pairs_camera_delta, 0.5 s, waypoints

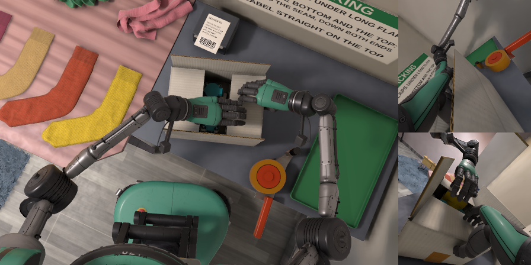R 163 -90 1094, -31 -1 95, -90 -33 -30, 68, tips 15 6 125, 21 88 126, 4 90 125, -12 86 122, -27 85 110. L 48 -38 1063, 27 2 96, -96 -7 27, 96, tips 14 35 108, 21 -129 107, 4 -130 108, -12 -131 104, -30 -123 85. Base. Camera 1199, -1 -12 -99

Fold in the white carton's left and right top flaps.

R: position x=-1 y=-2 z=-23 rotation rx=-0.2 ry=+0.1 rz=+0.0 grip=-4 thumb thumb_x=+0 thumb_y=+2 thumb_z=+0 index index_x=+0 index_y=+0 index_z=+0 middle middle_x=+0 middle_y=-3 middle_z=+0 ring ring_x=+0 ring_y=-2 ring_z=+0 little little_x=-1 little_y=+2 little_z=-1 | L: position x=-2 y=+4 z=+28 rotation rx=+1.5 ry=-13.8 rz=+1.3 thumb thumb_x=+3 thumb_y=+3 thumb_z=-2 index index_x=+0 index_y=+0 index_z=+0 middle middle_x=+0 middle_y=+0 middle_z=+0 ring ring_x=+0 ring_y=+0 ring_z=+0 little little_x=+0 little_y=-1 little_z=-2 | base forward=+0 left=+0 turn_left=+0.0
